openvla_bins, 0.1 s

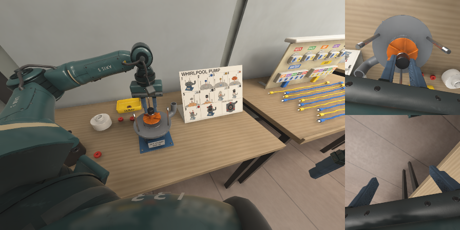R 414 165 268, 0 75 66, -88 -32 36, 110. L -93 -25 488, 0 75 66, -99 7 -8, 27. Base. Head 29 41. Camera 506, 0 -75 -66

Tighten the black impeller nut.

128 128 128 128 128 128 255 128 128 128 128 163 159 31 128 128 128 128 128
